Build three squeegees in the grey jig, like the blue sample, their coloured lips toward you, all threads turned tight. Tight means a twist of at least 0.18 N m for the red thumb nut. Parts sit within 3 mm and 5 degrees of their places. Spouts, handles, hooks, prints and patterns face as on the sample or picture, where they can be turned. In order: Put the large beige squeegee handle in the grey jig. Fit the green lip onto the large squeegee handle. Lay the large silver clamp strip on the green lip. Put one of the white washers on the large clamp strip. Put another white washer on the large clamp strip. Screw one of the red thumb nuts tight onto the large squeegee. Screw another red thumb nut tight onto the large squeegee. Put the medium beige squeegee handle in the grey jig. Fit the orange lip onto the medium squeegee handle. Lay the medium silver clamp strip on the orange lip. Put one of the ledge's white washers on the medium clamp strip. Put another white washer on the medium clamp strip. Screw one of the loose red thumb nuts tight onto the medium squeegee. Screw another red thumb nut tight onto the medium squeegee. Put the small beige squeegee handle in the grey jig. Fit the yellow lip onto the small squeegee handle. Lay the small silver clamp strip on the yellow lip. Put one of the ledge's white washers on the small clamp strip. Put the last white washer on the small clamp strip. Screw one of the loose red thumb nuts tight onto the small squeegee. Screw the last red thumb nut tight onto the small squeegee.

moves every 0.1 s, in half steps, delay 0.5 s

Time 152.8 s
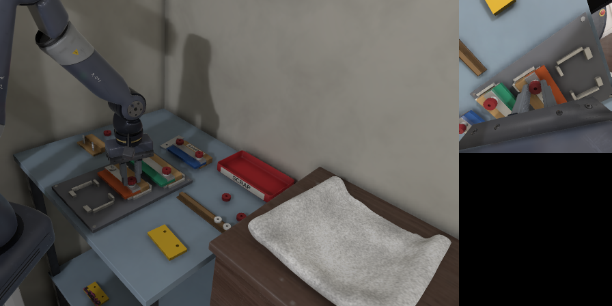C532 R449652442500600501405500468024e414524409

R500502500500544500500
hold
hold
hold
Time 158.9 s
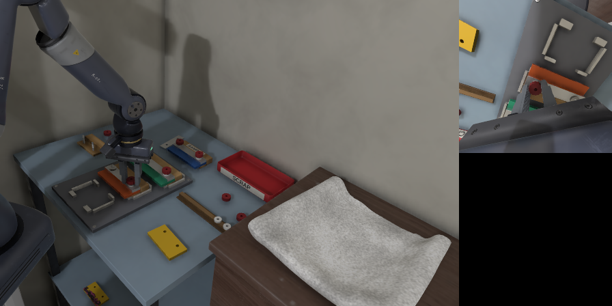C532 R449653442500600500403500526025e414524410

hold
hold
R500498500500500500510
R500498500500500500509
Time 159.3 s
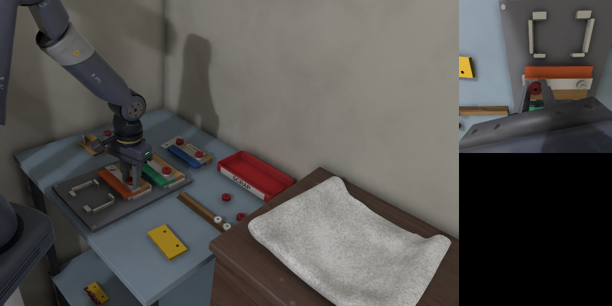C532 R449653442500600500412500547025e414524410

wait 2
R500500497502476501500
R500500497500434500500
R500500500500402500500
R500500500500388500500
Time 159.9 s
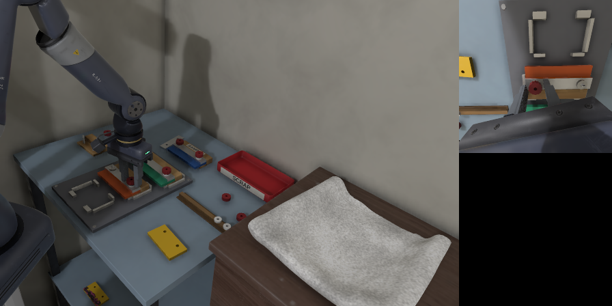C532 R449652443501600500412500547035e414524410

R500500500500382500500
R498500499500384500500
R498500499500382500500
R500500500500380500500
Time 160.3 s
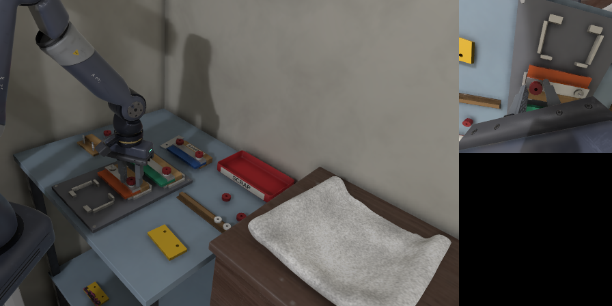C532 R449652442500600500400500506034e414524410

R500498500500382500500
R500498500500382500500
R500500497500380500500
R501500498500378500500
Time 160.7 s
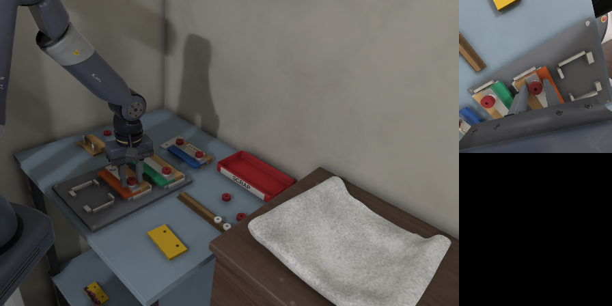C532 R449653442500600500432501427034e414524410

R500500500500380500500
R500500500500382500500
R498500499500380500500
R498498499500382500500
